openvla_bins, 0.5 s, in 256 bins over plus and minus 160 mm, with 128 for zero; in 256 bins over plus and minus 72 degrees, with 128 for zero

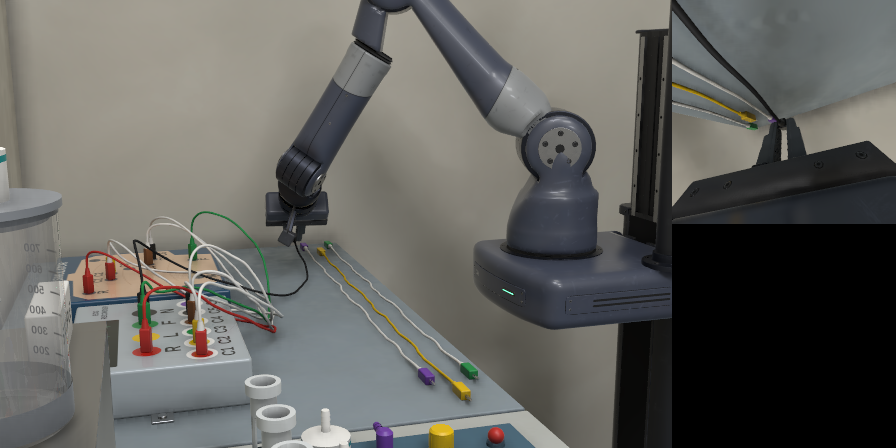R -82 19 1577, -11 48 87, -99 2 -13, 11. Base. Camera 1237, -2 -98 -20

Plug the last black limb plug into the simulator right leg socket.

103 67 57 85 147 146 0 128 128 128
